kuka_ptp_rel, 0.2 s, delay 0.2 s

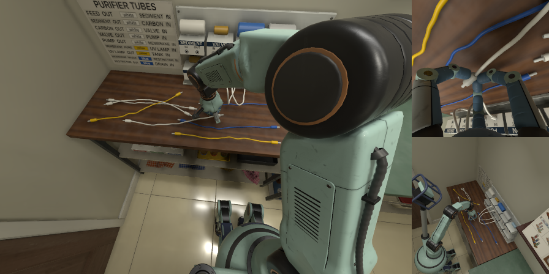R joints -31 24 95 -26 52 24, 468 217 43, 17 -19 -97, 91 40 8, 8, tips 0 -26 131, 3 0 132, -7 -2 133. Torso joints 173. Base. Head 6 60. Camera 45 217 565, 49 5 -87, 10 -100 0

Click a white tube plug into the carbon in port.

PTP_REL {A1 0.71, A2 1.47, A3 -2.74, A4 0.98, A5 -1.86, A6 -15.12}
GRIP(21.7)
